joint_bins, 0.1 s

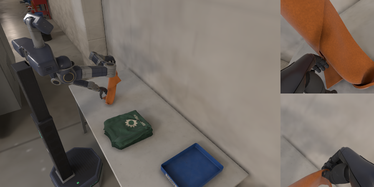R joints 9 80 -91 86 21 -78 85, 601 36 409, 38 0 -93, 93 0 38, 0, tips 15 41 125, 22 52 126, 2 49 125, -13 47 122, -28 49 109. L joints 31 20 -75 61 -21 -44 69, 516 111 43, 8 1 -100, -98 -15 -8, 63, tips 15 -8 124, 21 -86 125, 4 -86 125, -12 -87 122, -28 -88 109. Torso joints 800. Base. Camera -288 -1315 1231, 55 59 -59, 73 -68 -1

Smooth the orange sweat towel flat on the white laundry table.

128 128 128 128 128 128 128 0 128 128 128 128 128 128 128 128 128 128 128 128 128 128 128 124 129 129 123 128 130 131 166 128 128 128 128 128 128 128 128 128 128 128 128 128 128 128 128 128 128 128
